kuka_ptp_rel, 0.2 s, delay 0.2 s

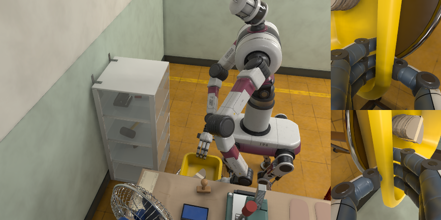R joints 53 -14 61 54 -21 11 -107, 342 302 521, 12 79 -60, 0 61 80, 0, tips 0 -5 142, 23 9 146, 0 12 146, -23 14 146. L joints 69 56 2 87 -62 65 4, 227 541 510, 55 -8 -83, -84 0 -55, 0, tips 0 3 142, 23 -12 146, 0 -12 144, -23 -15 145. Torso joints 140. Camera 256 1546 1882, 19 -75 -63, -97 -23 -2

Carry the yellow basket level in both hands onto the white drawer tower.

R: PTP_REL {A1 5.40, A2 0.48, A3 -2.56, A4 6.67, A5 4.43, A6 3.68, A7 1.10}
L: PTP_REL {A1 7.45, A2 1.73, A3 -5.41, A4 5.36, A5 -1.38, A6 -0.10, A7 -1.74}
